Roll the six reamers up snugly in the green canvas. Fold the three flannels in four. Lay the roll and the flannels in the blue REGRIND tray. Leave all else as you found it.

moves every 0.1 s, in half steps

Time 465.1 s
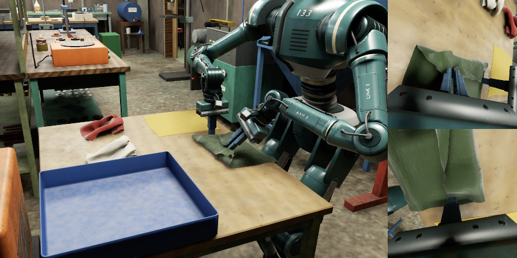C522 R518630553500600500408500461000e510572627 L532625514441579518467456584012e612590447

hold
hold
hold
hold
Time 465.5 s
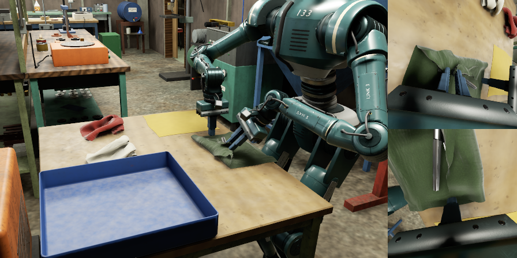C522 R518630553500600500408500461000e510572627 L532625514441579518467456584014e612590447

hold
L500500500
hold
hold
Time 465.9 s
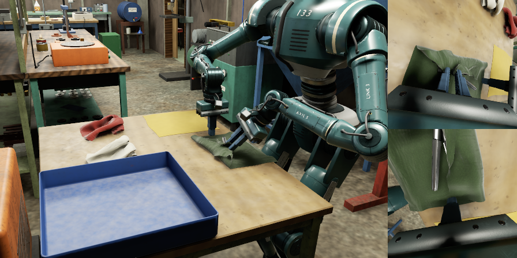C522 R518630553500600500408500461000e510572627 L532625514441579518467456584014e612590447

hold
L500500500500500500512
L502500499
hold
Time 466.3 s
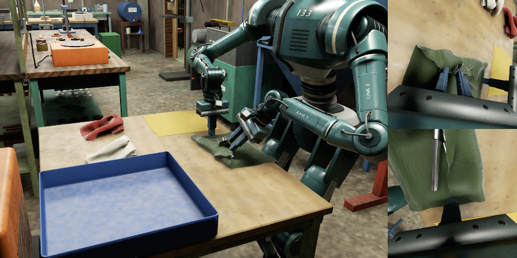C522 R518630553500600500408500461000e510572627 L532625514441579518467456584020e612590447

hold
L500498500
L504494498
L504490496500502500500
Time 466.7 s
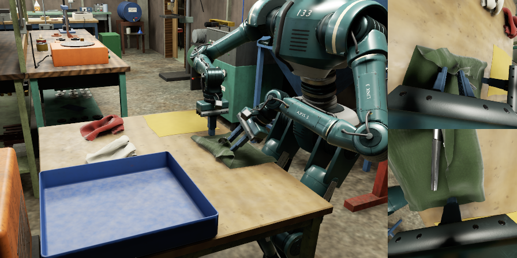C522 R518630553500600500408500461000e510572627 L533625514441579518467456584026e612590447

L506486495498504496500
L504482496495510494500
L502480495491514491500
L498478492489520487500e460474482
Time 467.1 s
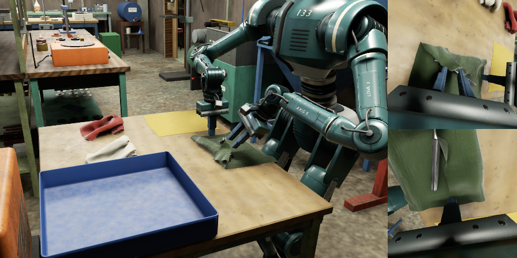C522 R518630553500600500408500461000e510572627 L534621513446582519471460587026e609587444

L496480493488524486500
L495484494490526485500
L493490495490526485500
L488494495491528487500
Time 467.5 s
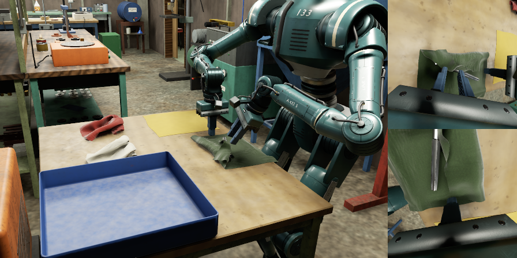C522 R518630553500600500408500461000e510572627 L533618511457588521482469593026e600582441

L489498496494530487500
L489498496496530488500
L487498496495530489500
L487498496494530487500
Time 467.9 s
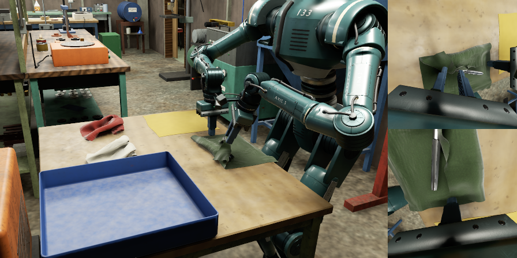C522 R518630553500600500408500461000e510572627 L530617510471592525503474597026e593578440

L489498496494530487500
L489498496495528489500
L487498497495528489500
L487498496494530487500
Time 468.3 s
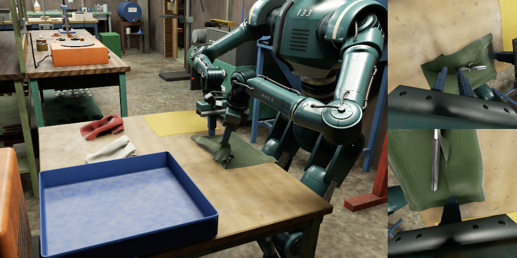C522 R518630553500600500408500461000e510572627 L528617509483595526519477595026e586574441

L488498495494530487500
L488498495494530487500
L489498496494530487500
L487498497495528489500
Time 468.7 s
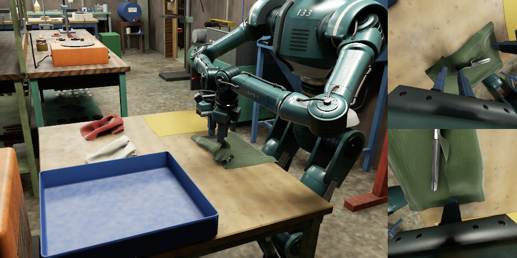C522 R518630553500600500408500461000e510572627 L525616508498597524538478590026e578571444

L487498497495528489500
L489498496496530488500
L489500496496530488500
L489504496500528487500
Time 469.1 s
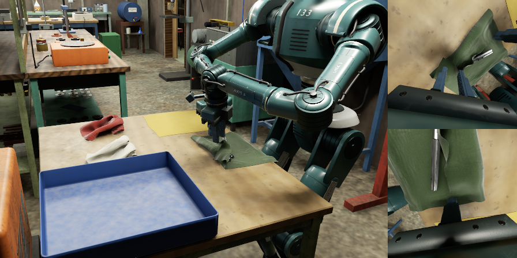C522 R518630553500600500408500461000e510572627 L522616507513597520557476579026e571569448

L490506498503528487500
L492508497507528487500
L492510497510528488500
L492510497510528488500
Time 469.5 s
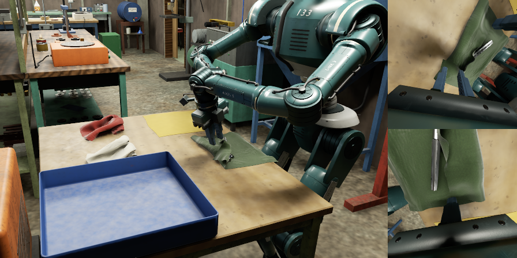C522 R518630553500600500408500461000e510572627 L520618507526594521569467564026e566568452

L493510499510528488500
L493510499510528488500
L493512499510526488500
L493510499508524489500
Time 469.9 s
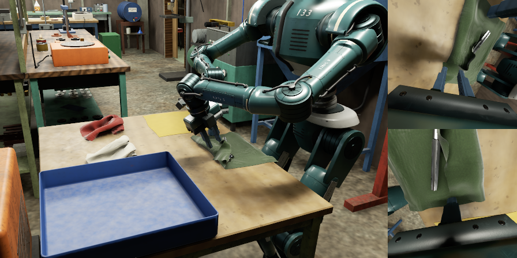C522 R518630553500600500408500461000e510572627 L519620507539590521577456546026e562568457

L493508499506522490500
L496504500505516493500
L497504499503508496500
L499502498502504499500
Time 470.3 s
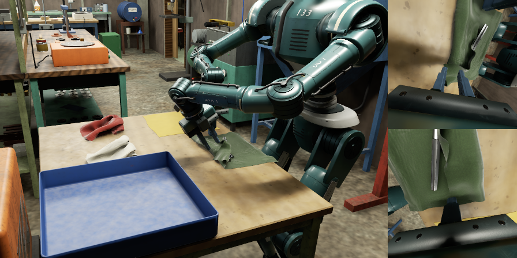C522 R518630553500600500408500461000e510572627 L518621506546587520579450535026e558567462

hold
hold
L500502500498500501474
L500504500497500504500
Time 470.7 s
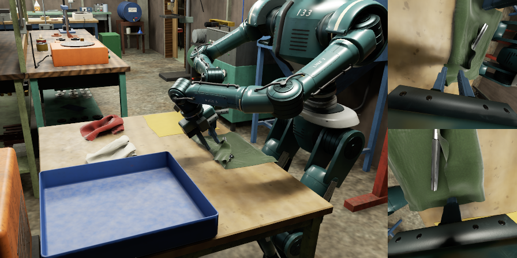C522 R518630553500600500408500461000e510572627 L518621506546587520580450534025e558567462

L499506498496500511500
L498510496495500516500
L497514495491498522500
L498516496488498526500
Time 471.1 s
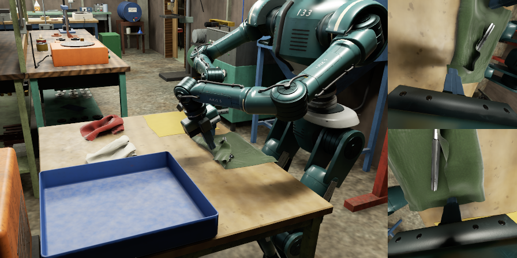C522 R518630553500600500408500461000e510572627 L517623506536592516585461536000e561568459

L497516495488500529500e520498472
L497516495488500529500e517498476
L496518493488500529500e520500477
L497518495489500528500
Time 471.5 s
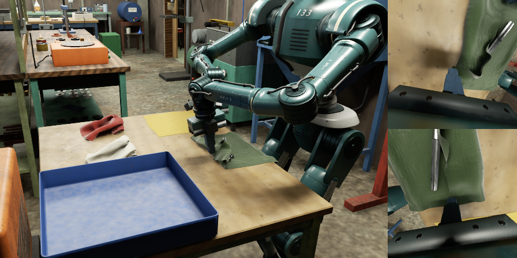C522 R518630553500600500408500461000e510572627 L517627504516599506591483539000e565568453

L498514496490500525500
L499512498492500520500
L499506498496500513500
L499504498
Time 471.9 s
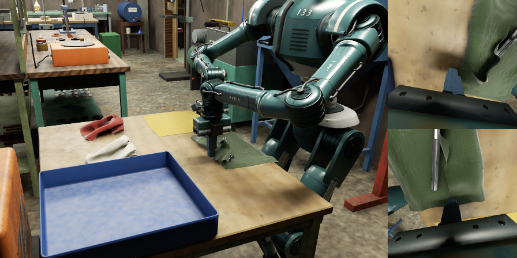C522 R518630553500600500408500461000e510572627 L517629504502600501592498539000e568569451

L499502498499498503500
hold
hold
hold
L503500501
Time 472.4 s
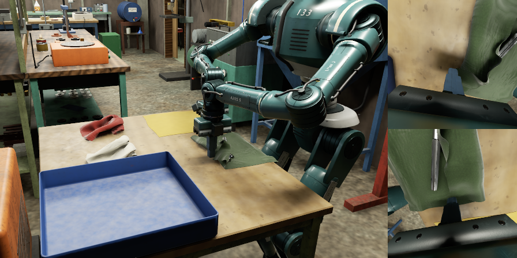C522 R518630553500600500408500461000e510572627 L517630504500600500592500540000e568569451

L504504503499502498500
L506506504
L506508504
L505510502
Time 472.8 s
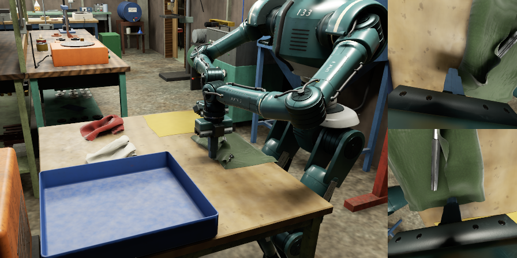C522 R518630553500600500408500461000e510572627 L518631504501600500592500539000e568569451

L503510501
L501508502
hold
L500502500
hold
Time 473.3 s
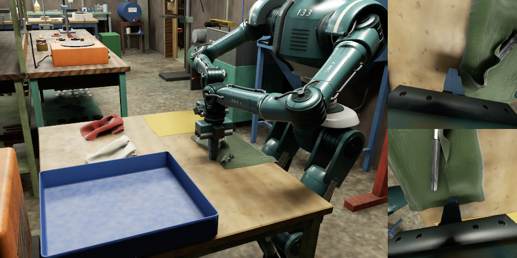C522 R518630553500600500408500461000e510572627 L518633505500600500592500539000e569570451

hold
hold
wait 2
L500502500
hold
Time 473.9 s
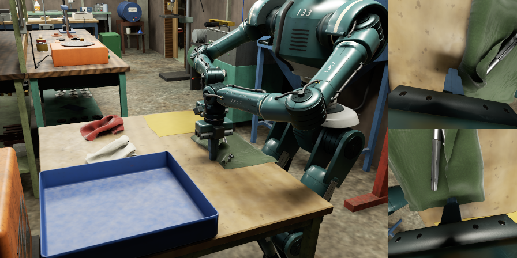C522 R518630553500600500408500461000e510572627 L518633504500600500592500539000e569570451

L500502500
L500502500
hold
L501502502
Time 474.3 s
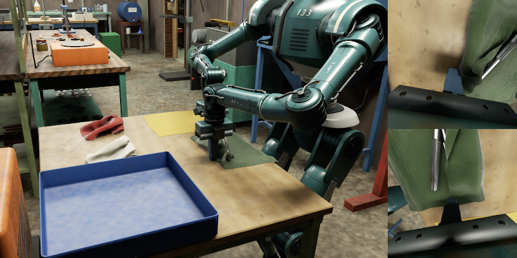C522 R518630553500600500408500461000e510572627 L518633505500600500592500539000e569570451

hold
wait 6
L499502498
L498502496
L495502494
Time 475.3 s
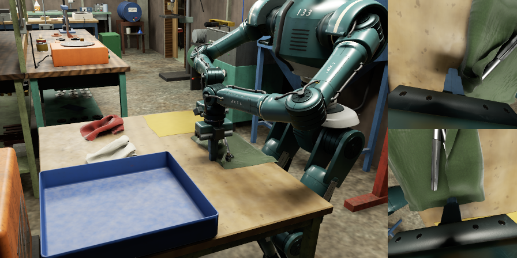C522 R518630553500600500408500461000e510572627 L518633504501600500592500539000e569570451

L491502491
L489502487
L488502486
L486500485
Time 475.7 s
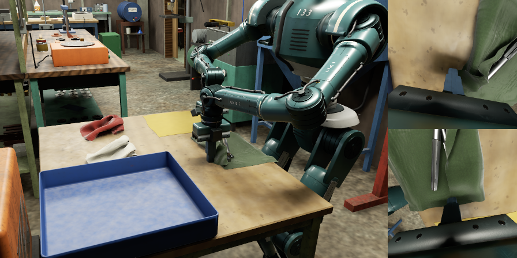C522 R518630553500600500408500461000e510572627 L516633502501600500592500539000e569570451

L485502483501500502500
L487502482
L490502480
L489502479
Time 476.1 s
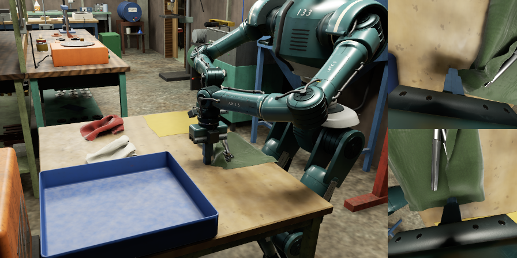C522 R518630553500600500408500461000e510572627 L513633498500600500592500539000e569569450

L491502478
L493502477
L492502475
L492502475
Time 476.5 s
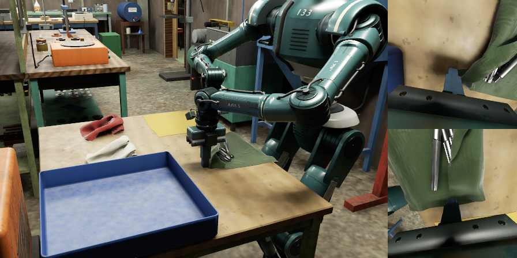C522 R518630553500600500408500461000e510572627 L511633493500600500592500539000e570568449

L493502477
L493502481
L495502485
L496502488
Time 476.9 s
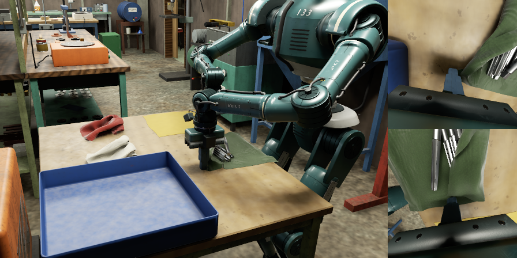C522 R518630553500600500408500461000e510572627 L510633489500600500592500539000e570568448

hold
hold
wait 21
L500500500500500500540
L500498500500498500500
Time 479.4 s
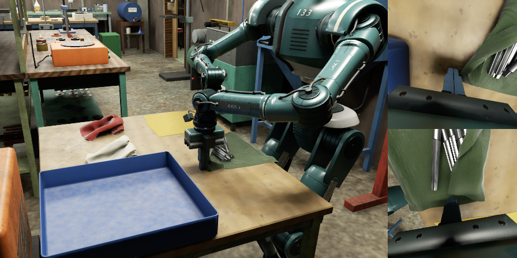C522 R518630553500600500408500461000e510572627 L510633489500600500592500539005e571567447

L501492502500492500500
L501486502500488500500
L501484502499482498500
L502484504499476498500
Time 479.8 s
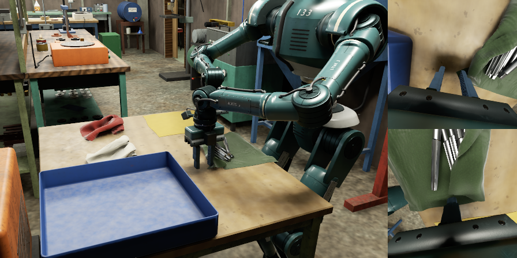C522 R518630553500600500408500461000e510572627 L510631489500600500588500547036e570567447

L501488506500472500500
L503492505500470500500
L503496505500470500500
L503496505500470500500
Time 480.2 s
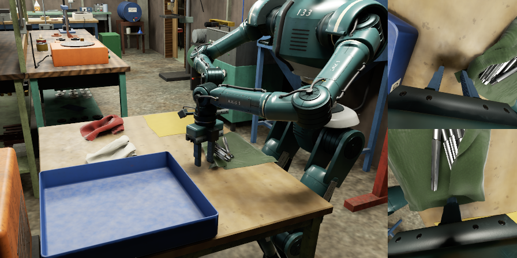C522 R518630553500600500408500461000e510572627 L510629490500600500574500567040e571568448

L503494505500468500500
L503494505500468500500
L503496505500470500500
L503496505500470500500
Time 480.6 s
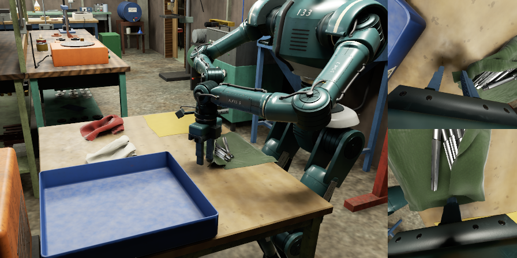C522 R518630553500600500408500461000e510572627 L511628491500600500559500581040e571569448

L503494505500470500500
L503494505500470500500
L503496505500468500500
L502496504500468500500
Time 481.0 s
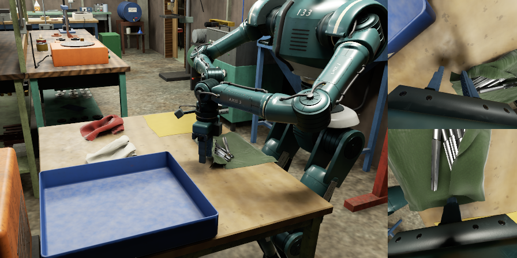C522 R518630553500600500408500461000e510572627 L512627492500600500536500593040e571571449

L503496505500470500500e500500500
L503496505500470500500
L502496504500474500500
L502496504500480500500
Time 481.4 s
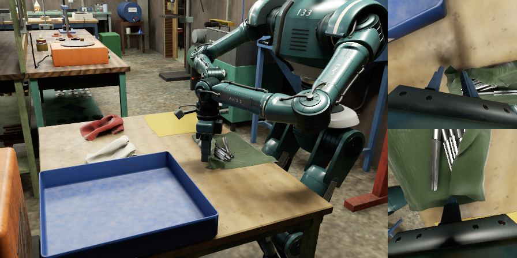C522 R518630553500600500408500461000e510572627 L512626493500600500516500599040e571571449

L501496502500488500500
L501498502500494500500
hold
hold
hold
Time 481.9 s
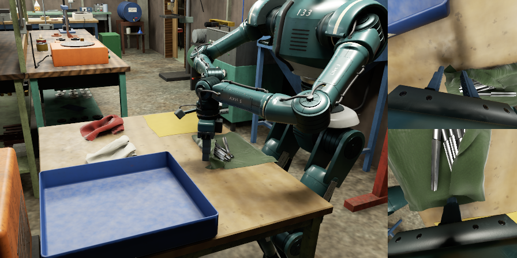C522 R518630553500600500408500461000e510572627 L512625494500600500512500599040e571572450

L500500500500500500492
L500502500500504500500
L502502499500510500500
L505504497500516500500
